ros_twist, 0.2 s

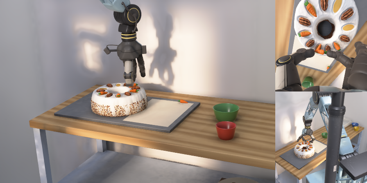R 787 -56 121, 0 0 -100, 75 67 0, 35, tips 0 -32 158, 30 110 168, 0 27 160, -30 111 167. Base. Camera -303 -1434 669, 60 74 -32, 76 -64 -6

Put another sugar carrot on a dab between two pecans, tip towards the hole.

twist: {linear: {x: 0.037, y: 0.222, z: 0.004}, angular: {x: -0.01, y: 0.00, z: 0.42}}
gripper: {position: 0.020}
thumb: {thumb_x: 0.000, thumb_y: 0.000, thumb_z: 0.000}
index: {index_x: 0.000, index_y: 0.000, index_z: 0.000}
middle: {middle_x: 0.000, middle_y: 0.000, middle_z: 0.000}
ring: {ring_x: 0.000, ring_y: 0.000, ring_z: 0.000}
cmd_vel: {linear: {x: 0.000, y: 0.000}, angular: {z: 0.00}}
